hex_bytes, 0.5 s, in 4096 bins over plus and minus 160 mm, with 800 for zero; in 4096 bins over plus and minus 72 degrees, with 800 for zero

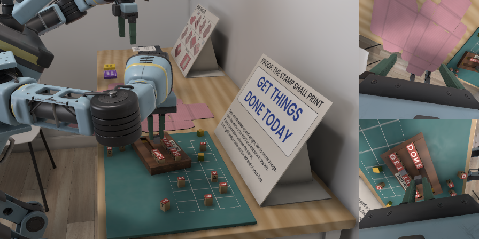R -64 537 1078, 0 100 1, -98 0 -20, 17. L -182 347 1466, 0 100 0, 42 0 -91, 110. Base. Camera 620, 0 41 91, 100 -1 0

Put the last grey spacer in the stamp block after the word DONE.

87D8A082B7F77FD701DE7800800800800800800000800800800
